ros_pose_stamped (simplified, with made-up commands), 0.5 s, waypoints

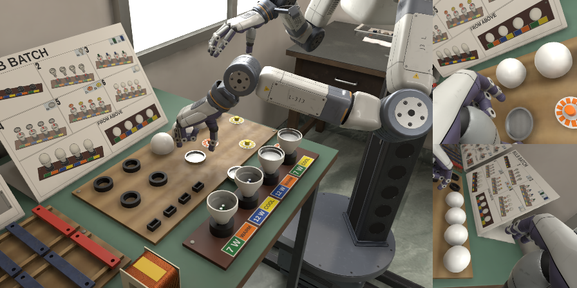R 450 29 987, 30 16 -94, 83 44 34, 96, tips 15 -12 123, 21 106 124, 4 106 125, -13 107 122, -28 104 102. L 541 324 872, 1 -1 -100, -99 17 -1, 42, tips 15 -8 124, 15 -86 126, 6 -44 74, -10 -40 66, -21 -39 59. Base. Camera 489 1061 1358, 0 -84 -55, -100 -1 1
right_pose: {position: {x: 0.4500, y: 0.0294, z: 0.9872}, orientation: {x: 0.507, y: 0.845, z: 0.146, w: 0.089}}
right_gripper: {position: 0.0960}
right_thumb: {thumb_x: 0.0149, thumb_y: -0.0121, thumb_z: 0.1231}
right_index: {index_x: 0.0211, index_y: 0.1057, index_z: 0.1242}
right_middle: {middle_x: 0.0040, middle_y: 0.1063, middle_z: 0.1253}
right_ring: {ring_x: -0.0125, ring_y: 0.1067, ring_z: 0.1216}
right_little: {little_x: -0.0281, little_y: 0.1044, little_z: 0.1022}
left_pose: {position: {x: 0.5413, y: 0.3242, z: 0.8723}, orientation: {x: -0.643, y: 0.765, z: -0.005, w: 0.002}}
left_gripper: {position: 0.0421}
left_thumb: {thumb_x: 0.0150, thumb_y: -0.0077, thumb_z: 0.1241}
left_index: {index_x: 0.0146, index_y: -0.0861, index_z: 0.1255}
left_middle: {middle_x: 0.0061, middle_y: -0.0436, middle_z: 0.0739}
left_ring: {ring_x: -0.0102, ring_y: -0.0402, ring_z: 0.0658}
left_little: {little_x: -0.0215, little_y: -0.0387, little_z: 0.0593}
base: {forward: 0.0000, left: 0.0000, turn_left: 0.000}

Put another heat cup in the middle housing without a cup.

right_pose: {position: {x: 0.4492, y: 0.0295, z: 0.9875}, orientation: {x: 0.507, y: 0.845, z: 0.146, w: 0.089}}
right_thumb: {thumb_x: 0.0149, thumb_y: -0.0120, thumb_z: 0.1231}
left_pose: {position: {x: 0.5431, y: 0.3232, z: 0.8418}, orientation: {x: -0.644, y: 0.765, z: -0.007, w: 0.006}}
left_gripper: {position: 0.0422}
left_thumb: {thumb_x: 0.0147, thumb_y: -0.0079, thumb_z: 0.1241}
left_index: {index_x: 0.0146, index_y: -0.0862, index_z: 0.1255}
left_middle: {middle_x: 0.0061, middle_y: -0.0437, middle_z: 0.0733}
left_ring: {ring_x: -0.0103, ring_y: -0.0400, ring_z: 0.0658}
left_little: {little_x: -0.0212, little_y: -0.0387, little_z: 0.0594}
